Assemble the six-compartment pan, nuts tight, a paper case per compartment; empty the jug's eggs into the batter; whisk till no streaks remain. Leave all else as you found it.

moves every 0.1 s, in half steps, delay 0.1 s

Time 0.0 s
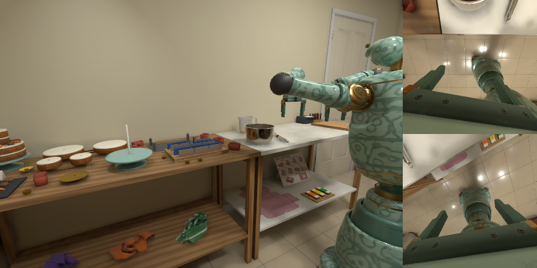C513 R707552539500600501598499520110e776485557 L629539516500600501598500521110e587496458

hold
L497478511503500501500
L492448528507500502500e503484516
L490420541511500503500e505482528
L488404552514500504500
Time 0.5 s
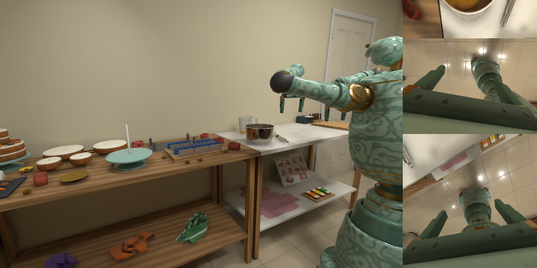C513 R707552539501600501598499520110e775486557 L628529521499600506598500521110e588493461

L485396558516500503500
R501498497 L487394557516500503500
L489404550516500503500
L490424539514500504500
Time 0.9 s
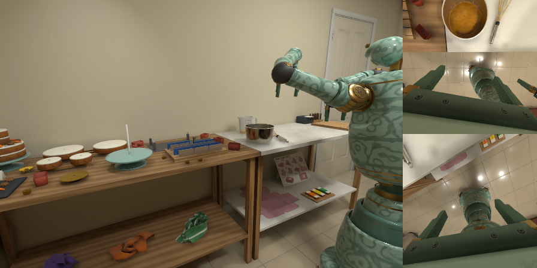C513 R707552539501600501598499520110e775485557 L625507533497599517598500521110e592481467

L492452526
L497480509
hold
hold
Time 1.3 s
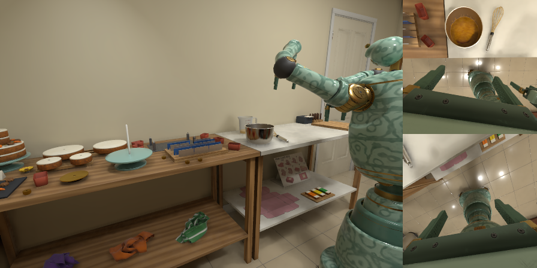C513 R707552539501600501598499520110e775486557 L624501536496598520598500521110e594478469

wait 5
B500501500
L500498500 B500504499
B500509497
B500514496
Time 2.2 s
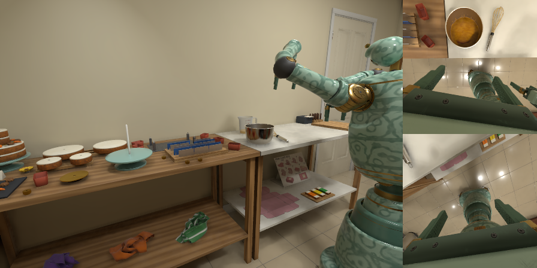C513 R707552539500600501598499520110e774486557 L623500537496598520598500521110e592478469

B500518495
B500523493
B500528492
B500531491
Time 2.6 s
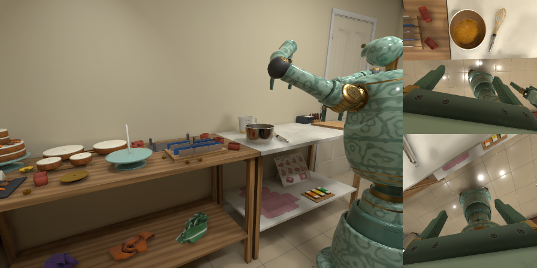C513 R700552537500600501598499518110e766486554 L616501537496598520598500519110e583478470

B501535490
B501539488
B500542487
B500545487
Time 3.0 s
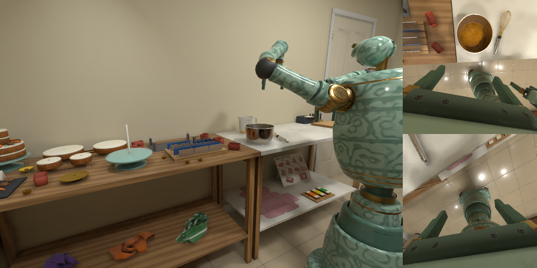C513 R687552535500600501599499515110e753486549 L603501537497598520599500516110e567478472

B501548487
B501551485
B501552484
B500553485
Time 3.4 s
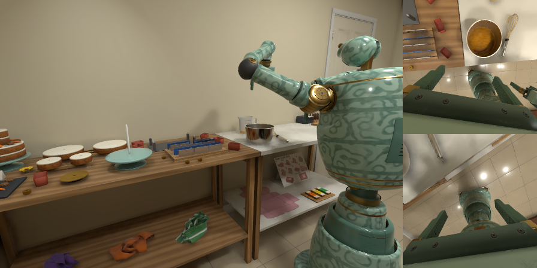C513 R669552533501600501599499511110e736486544 L586501539498598520599500511110e546478475

B500555484
B501556484
B501557484
B501557483
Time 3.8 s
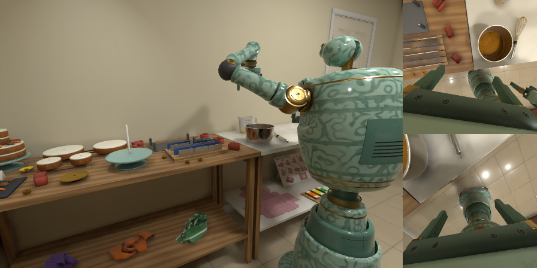C513 R649552531501600501600499506110e716486539 L566500541499598520600500506110e523478479

B501556483
B501555484
B500553485
B500553484
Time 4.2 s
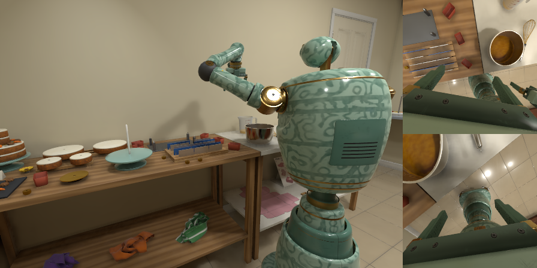C513 R629552530501600501600499501110e697486534 L546501544500598520600500501110e501478485

B501551485
B501548486
B501545487
B500543487
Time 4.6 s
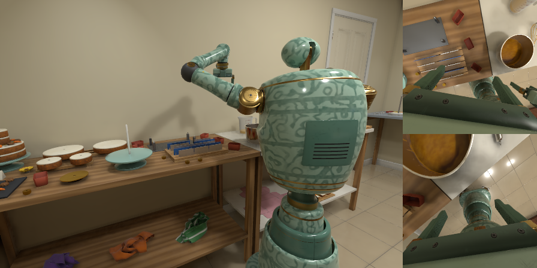C513 R610552530501600501600499496110e679486532 L529501548501598520600500497110e481478491

B500540489
B500536490
B501532491
B500528491
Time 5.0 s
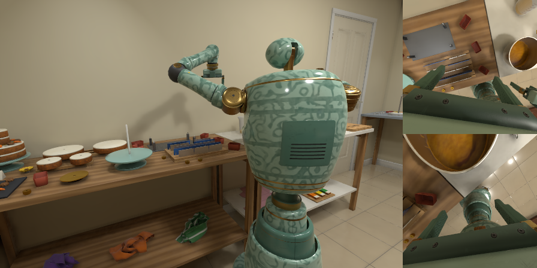C513 R596552531501600501600499493110e666485530 L515501552501598520600500493110e467478495

B500523493
B500519494
B500515496
B500510497
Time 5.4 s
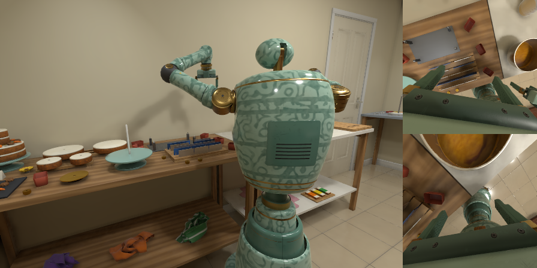C513 R589552531501600501600499491110e659485529 L508501554502598520600500491110e459478498

B500505499
hold
hold
hold
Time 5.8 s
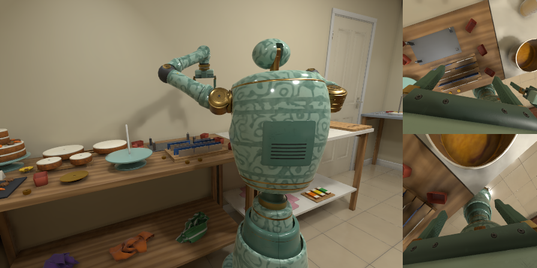C513 R587552532501600501600499490110e657485529 L507501554502598520600500491110e458478499

hold
L497526499498512501460
L496556499497524503460
L494582500493536504460
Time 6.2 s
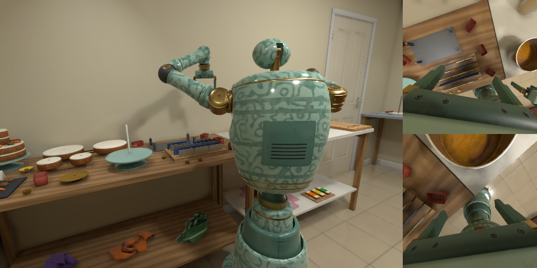C513 R587552532501600501600499490110e657486529 L506505554502598519599501485083e456482499

L491598499493542504460
L491606499493546504461
L491604499491546505500
L491608499491546505500
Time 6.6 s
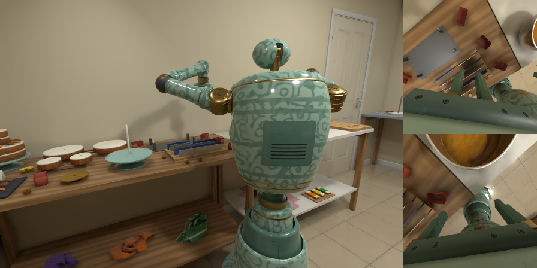C513 R587552532501600501600499490110e658485529 L504530555504599512587503450026e452495500

L491606499493546504500
L491604499493546504500
L489606499491548505500
L489602499493546504500
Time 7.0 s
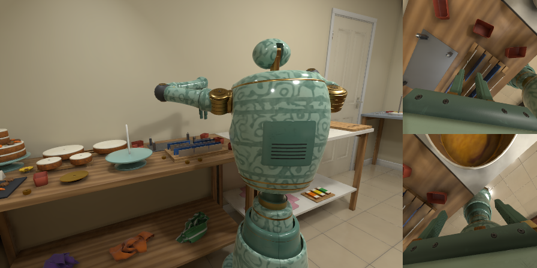C513 R587552532501600501600499490110e658485529 L502550555503600505567502426026e450504501

L491596499495542504500
L493578498497530503500
L496558499496518501500e503510508
L497530499
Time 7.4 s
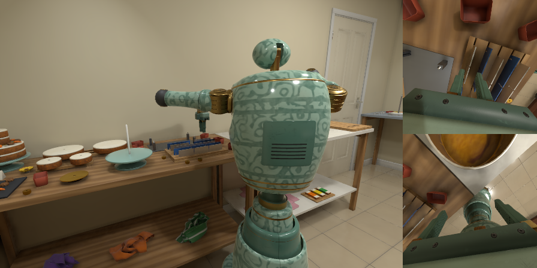C513 R587552532501600501600499490110e657485529 L501570555500600500545500411026e451509503

hold
hold
hold
hold
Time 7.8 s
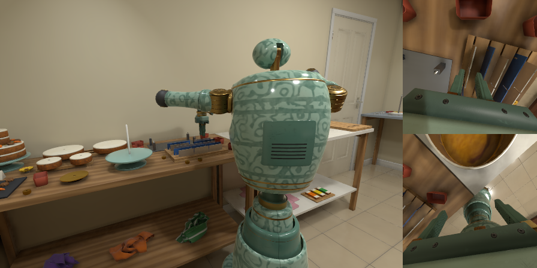C513 R587552532501600501600499490110e657485529 L500573555500600499544499410026e451509503

hold
L502498499
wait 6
L498520501503500501500
L499542503
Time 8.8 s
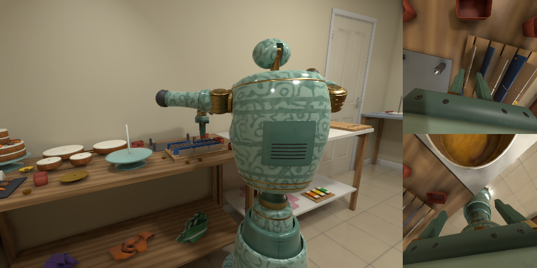C513 R587552532501600501600499490110e657485529 L500576555500600500544500410026e451510503

L499548503
L499544503
L500540500
L501534497
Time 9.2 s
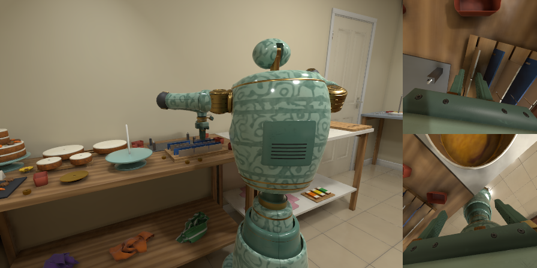C513 R587552532501600501600499490110e657485529 L500584556500600500544500410026e452513505

L499520498
hold
hold
L502498499502500499474
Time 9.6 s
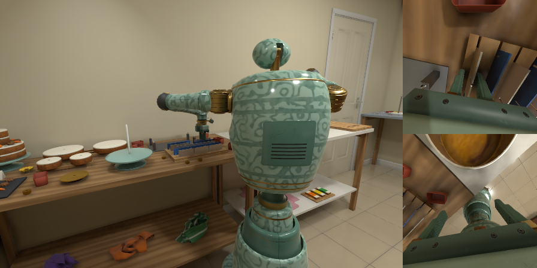C513 R587552532501600501600499490110e657485529 L500587556500600501544501410026e452514505

hold
hold
hold
hold
hold
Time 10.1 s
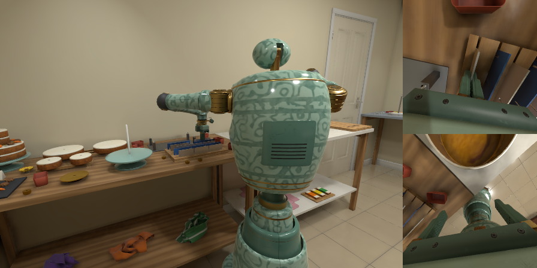C513 R587552532501600501600499490110e657485529 L500587556500600501544501410002e452514505

L499476498
L499452498
L500426500
L496412508499492503500
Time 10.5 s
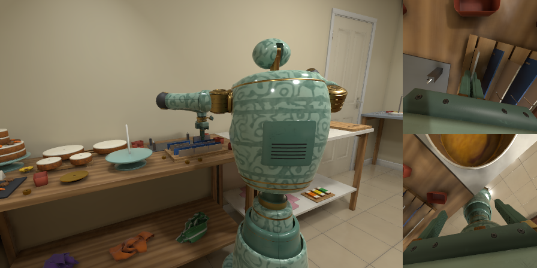C513 R587552532501600501600499490110e657485529 L500578556500600502544501410002e451511503

L482428527498460501500
L467454547500426500500e506476511
L457476561500406500500e514478523
L455486568501398502500e514484525
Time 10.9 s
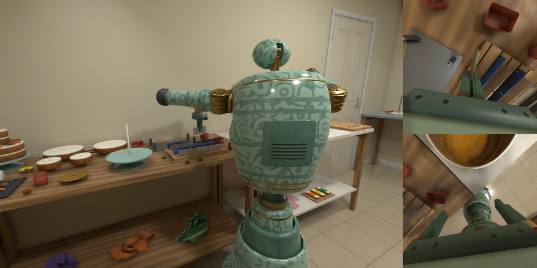C513 R587552532501600501600499490110e657486529 L494566565500600500581500441002e452506505

L453492568501396502500e518486530
L452494566501396502500e521486531
L456492563503404501500e520488529
L461498553503418501500e520492527
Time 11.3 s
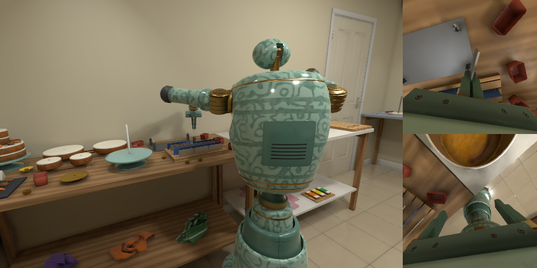C513 R587552532501600501600499490110e657486529 L484565579500600500599500514002e457503512

L474516536502442499500e516500522
L485530520500468500500
L494522508501486502500
L498508501
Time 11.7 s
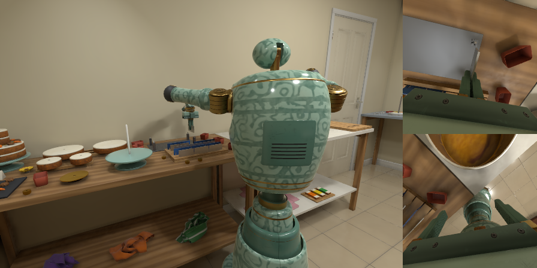C513 R587552532501600501600499490110e657485529 L479569585500600500590500543002e460504516

hold
hold
hold
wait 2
L498510501
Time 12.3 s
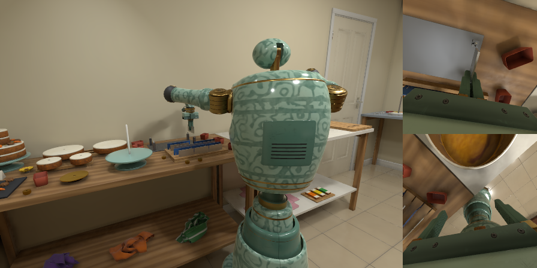C513 R587552532501600501600499490110e657485529 L479569585500600500590500543002e459504516

L497520503502500499500
L496522501
L500518500
L499516498
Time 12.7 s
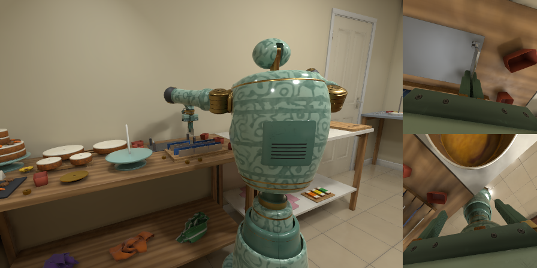C513 R587552532501600501600499490110e657485529 L479574586500600501590500543002e459506516

L500514500
L500510500
L500506500
L501502497
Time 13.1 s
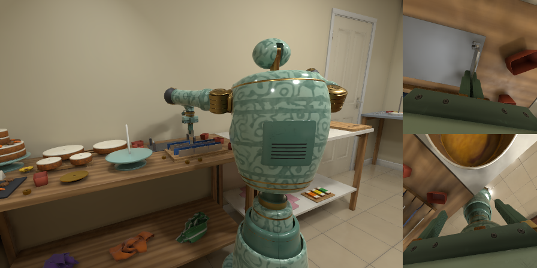C513 R587552532501600501600499490110e657485529 L479576586500600501590500543002e460507517

L503500495
L501502497
L500504500
hold
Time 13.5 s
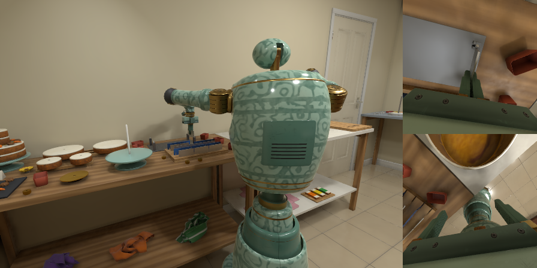C513 R587552532501600501600499490110e657485529 L479577586500600501590500543002e460507517

hold
hold
L499520498
L499542498
L502544499
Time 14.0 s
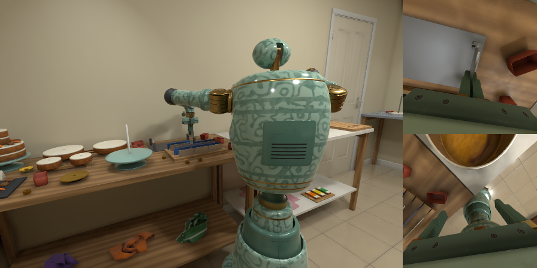C513 R587552532501600501600499490110e657485529 L479581585500600501590500543002e460509517

L502534499
L501524497
L499518498
L500510500
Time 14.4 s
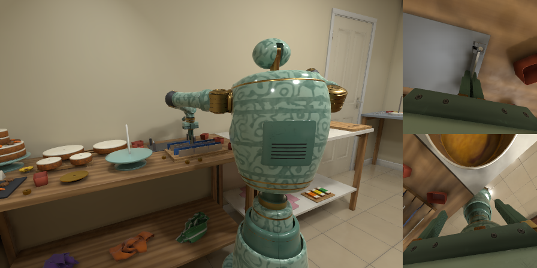C513 R587552532501600501600499490110e657485529 L479588586500600501591500543002e461511518

hold
hold
L500504500
L500500500499498498519
hold
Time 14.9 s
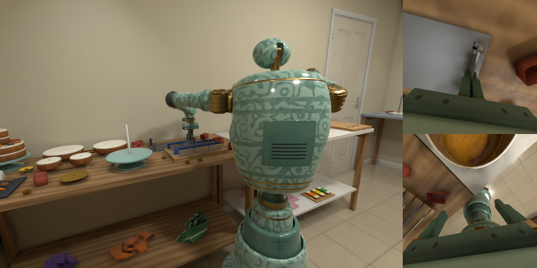C513 R587552532501600501600499490110e657486529 L479588586500600501590500543005e461512518

L500500500500500500500
L501498497
L501492497
L499462498
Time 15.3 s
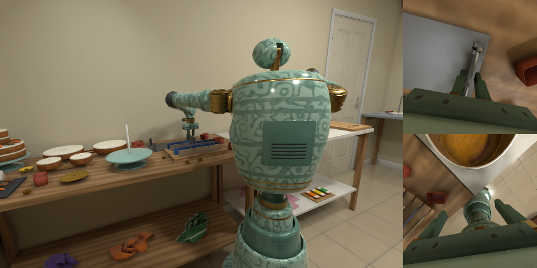C513 R587552532501600501600499490110e657485529 L479588586500600501590499543021e461511518

L499432496500504500500
L495424472500522500500
L487436441500544500504
L479462412500566500500
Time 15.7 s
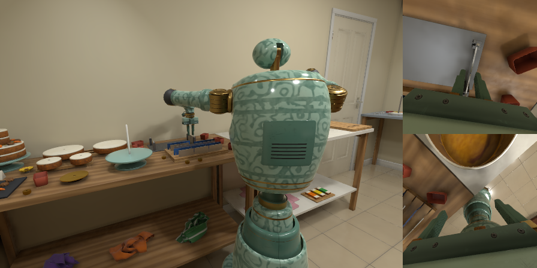C513 R587552532501600500600499490110e657485529 L478573579500600501596499527025e455507510

L473484393498580501500
L473492387497586499500
L474494384497590499500
L474494384498590501500
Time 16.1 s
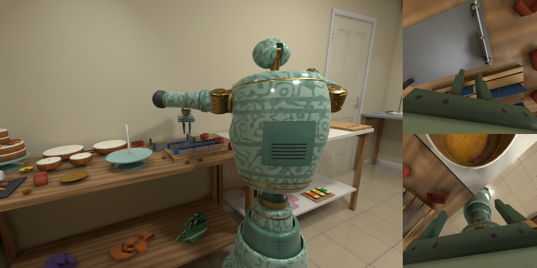C513 R587552532501600500600499490110e658486529 L473571559501600501596500473025e445512487

L475494386498588501500e486536387
L476496394498582501500e496546392
L477500406498572501500e503540406
L486510431498552501500e507528432
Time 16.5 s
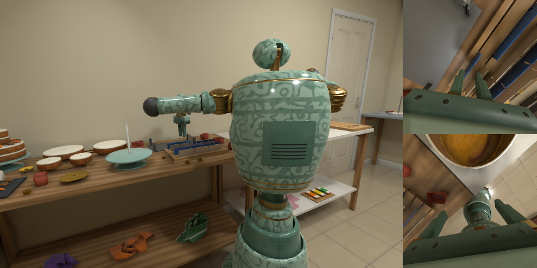C513 R587552532501600501600499490110e658486529 L467570536500600502562501421025e443521464

L492518456498532501500e507520458
L495514478498516501500e504514475
hold
hold
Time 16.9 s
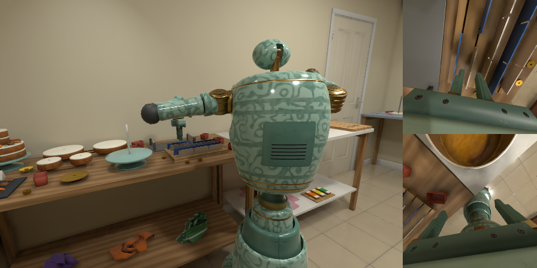C513 R587552532501600501600499490110e658485529 L465573528500600501543501410025e445524457

hold
hold
hold
hold
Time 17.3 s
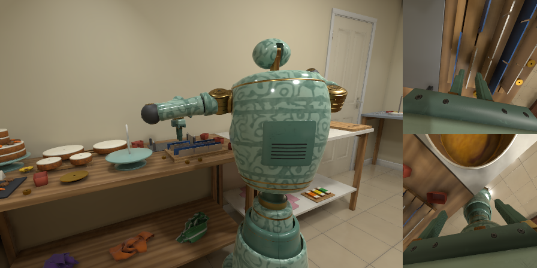C513 R587552532501600501600499490110e657486529 L465573527500600501544501410025e444524458

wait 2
L499522498499502498500
L497542499
L497548499
L500542500
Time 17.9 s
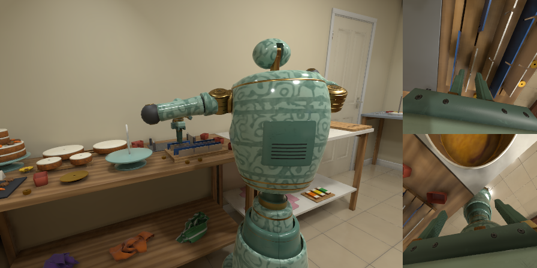C513 R587552532501600501600499490110e657485529 L465579527500600500543500410025e445525457

L500540500e502512499
L500536500
L499520498
hold
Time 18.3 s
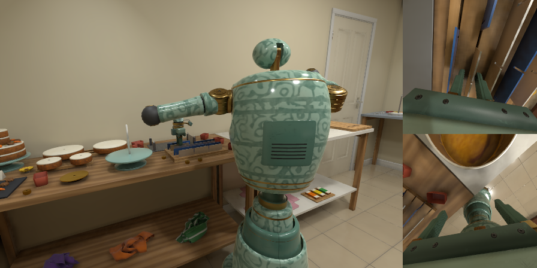C513 R587552532501600501600499490110e657485529 L465587528500600500543500410025e445526457

L502500499
L502500499500500500474
hold
hold
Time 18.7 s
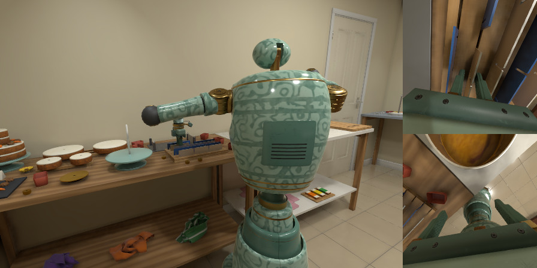C513 R587552532501600501600499490110e657485529 L465588527500600500543500410002e445526457

hold
hold
L500498500
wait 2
L500478500
L500454500
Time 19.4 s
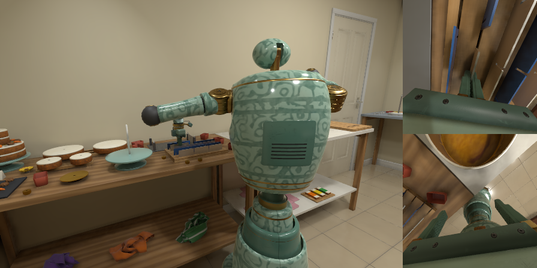C513 R587552532501600501600499490110e657485529 L465586528500600501543500410002e445526457

L499430498
L494418502500506500500e498488507
L470428516498528501500e497496516
L440448535498554501500
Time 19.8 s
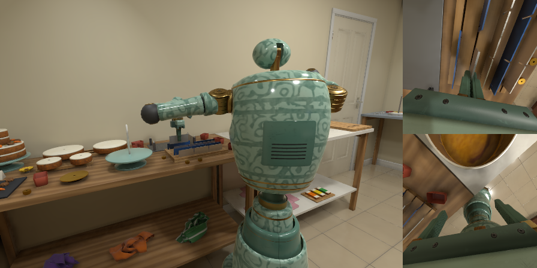C513 R587552532501600501600499490110e657485529 L462570529500600500535500406002e444524458

L419472548500572500500
L408488554502584499500
L402494555503588501500e497494549
L402494555503588501500
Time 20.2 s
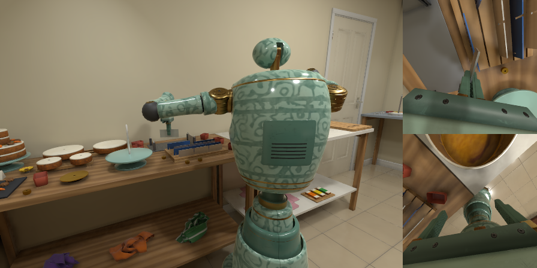C513 R587552532501600501600499490110e657485529 L443566540502600500475500403002e443522468

L404494555503588501500
L406494552503588503500
L413494548501580504500
L423498542501568502500
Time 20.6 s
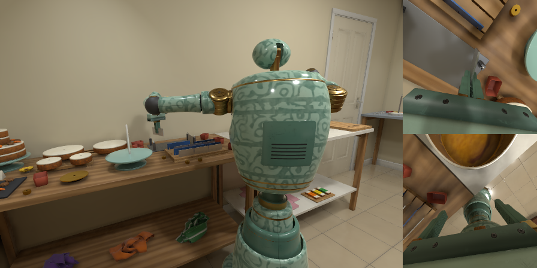C513 R587552532501600501600499490110e658485529 L423565551502600500422501437002e444514482

L448516528503546501500
L471530514503526503500
L487524504
hold
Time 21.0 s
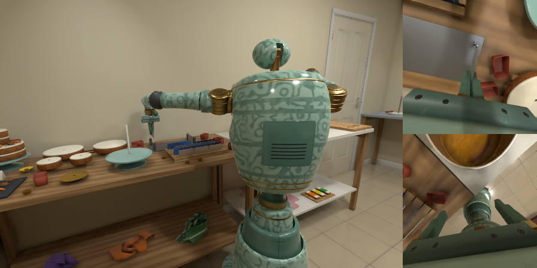C513 R587552532501600501600499490110e657486529 L415570556500600501410501457002e446511489

L500500500500500500500
hold
hold
hold
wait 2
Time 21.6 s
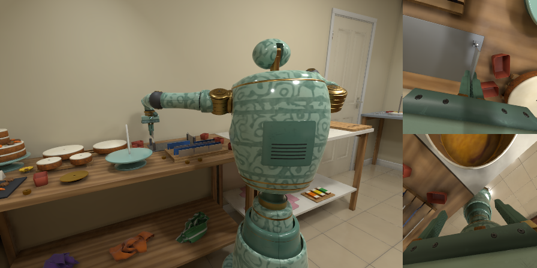C513 R587552532501600501600499490110e657486529 L415570556500600501410501457002e446511490

L499510498
L499520498
L499522498
L499518498
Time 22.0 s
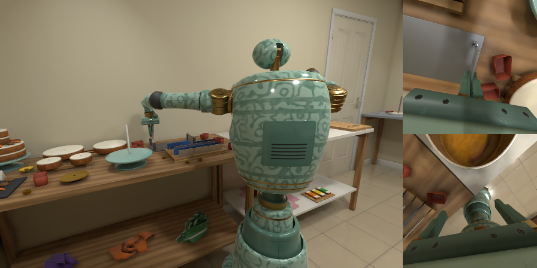C513 R587552532501600501600499490110e657486529 L415573555500600500410501457002e446511490

L499516498
L501514497
L501510497
L501506497
